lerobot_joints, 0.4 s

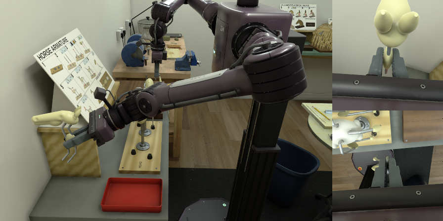R joints 130 61 -128 134 -75 10 -17, 360 -239 259, 4 -1 -100, -8 -100 0, 4. L joints 121 72 -144 117 -8 -46 -66, 611 351 294, 89 17 -42, 19 -98 0, 14. Torso joints 894. Base. Camera 390 921 705, -6 -87 -49, -100 6 2
{"right_j1.pos": 130.5, "right_j2.pos": 60.7, "right_j3.pos": -127.9, "right_j4.pos": 134.1, "right_j5.pos": -75.4, "right_j6.pos": 10.1, "right_j7.pos": -16.9, "right_grip.pos": 4, "left_j1.pos": 121.0, "left_j2.pos": 72.3, "left_j3.pos": -144.1, "left_j4.pos": 116.6, "left_j5.pos": -7.5, "left_j6.pos": -45.9, "left_j7.pos": -66.5, "left_grip.pos": 13, "t1.pos": 894.0, "forward.pos": 0.0, "left.pos": 0.0, "turn_left.pos": 0.0}

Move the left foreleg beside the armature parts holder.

{"right_j1.pos": 135.7, "right_j2.pos": 74.0, "right_j3.pos": -132.2, "right_j4.pos": 123.6, "right_j5.pos": -82.1, "right_j6.pos": 6.1, "right_j7.pos": -39.7, "right_grip.pos": 0, "left_j1.pos": 120.9, "left_j2.pos": 72.2, "left_j3.pos": -144.1, "left_j4.pos": 116.5, "left_j5.pos": -7.6, "left_j6.pos": -46.0, "left_j7.pos": -66.4, "left_grip.pos": 0, "t1.pos": 894.1, "forward.pos": 0.1, "left.pos": 0.0, "turn_left.pos": 0.0}
